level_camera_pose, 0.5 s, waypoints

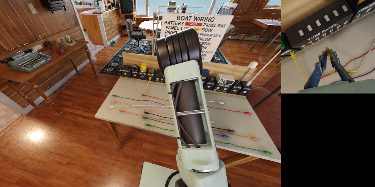R 224 525 642, 19 93 33, 88 -1 -48, 13. Base. Camera 637, 0 72 70, 100 0 0
R556631411519593533588499452013 B500500500

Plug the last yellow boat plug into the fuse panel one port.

R544642422509593537597500475008
